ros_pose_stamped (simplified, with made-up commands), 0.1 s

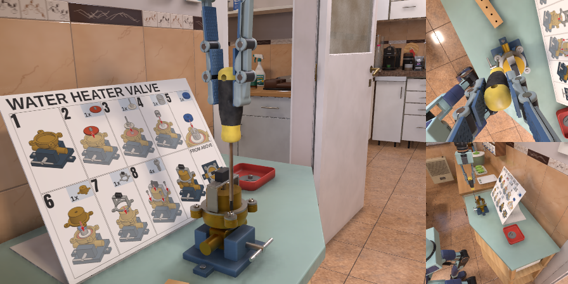R 443 264 1112, -1 0 -100, 97 -26 -1, 31. Base. Camera 240 718 1157, 44 -87 -23, -90 -44 -3
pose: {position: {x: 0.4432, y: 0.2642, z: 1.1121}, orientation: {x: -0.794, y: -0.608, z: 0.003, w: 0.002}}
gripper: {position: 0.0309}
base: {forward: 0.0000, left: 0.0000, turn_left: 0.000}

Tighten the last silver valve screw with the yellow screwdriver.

pose: {position: {x: 0.4433, y: 0.2638, z: 1.1122}, orientation: {x: -0.613, y: -0.790, z: 0.003, w: 0.001}}
gripper: {position: 0.0221}
base: {forward: -0.0001, left: 0.0001, turn_left: 0.000}
